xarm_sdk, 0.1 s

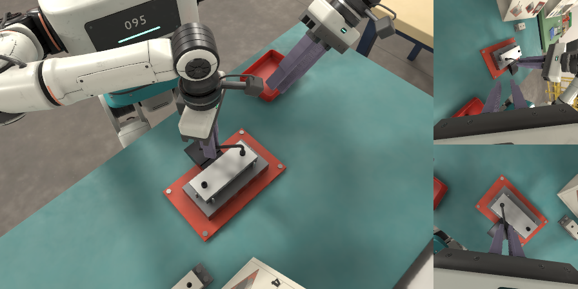R 448 34 95, 4 -1 -100, 76 -64 3, 13. L 411 210 163, 0 -71 -71, 0 -71 71, 26. Base. Camera 750 -59 655, -47 17 -87, 43 90 -6
right.set_servo_cartesian([447.6, 34.4, 95.3, 178.2, -1.1, 49.9])
right.set_gripper_position(85)
left.set_servo_cartesian([410.9, 210.1, 163.4, 135.0, 0.1, 0.1])
left.set_gripper_position(172)
base.move(0.0, 0.0, 0.0)

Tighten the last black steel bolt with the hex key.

right.set_servo_cartesian([421.0, 46.5, 95.3, 180.0, 0.1, 43.0])
right.set_gripper_position(32)
left.set_servo_cartesian([407.8, 210.4, 165.0, 135.0, -0.1, 0.1])
base.move(0.1, 0.0, 0.0)
